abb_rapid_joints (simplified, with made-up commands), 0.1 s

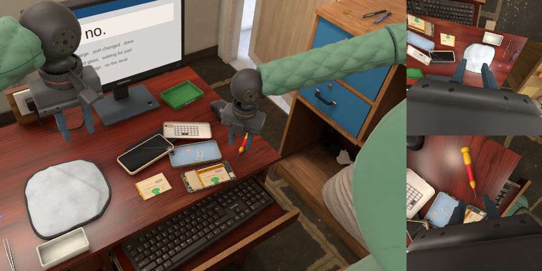R joints 89 59 -111 119 78 -71 117, 640 -290 60, -1 -1 -100, -82 -57 1, 40. L joints 93 46 -85 122 95 -96 74, 635 135 325, 0 1 -100, 3 100 1, 35. Torso joints 664. Base. Camera 95 211 824, 58 -40 -71, -53 -85 4
T_ROB_R: MoveAbsJ [88.8,58.6,-111.1,118.7,78.0,-71.4,117.3], v10, fine, tool0;
T_ROB_R: g_MoveTo 40.0;
T_ROB_L: MoveAbsJ [93.2,46.3,-84.7,122.1,95.4,-95.6,74.2], v10, fine, tool0;
T_ROB_L: g_MoveTo 34.5;
Set_torso [664.5];
Set_base [0.0,0.0,0.0];

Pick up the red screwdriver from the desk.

T_ROB_R: MoveAbsJ [88.9,58.5,-111.5,118.7,77.9,-71.1,117.4], v50, fine, tool0;
T_ROB_L: MoveAbsJ [92.5,40.0,-85.0,119.6,94.7,-94.7,76.9], v400, fine, tool0;
Set_torso [662.9];
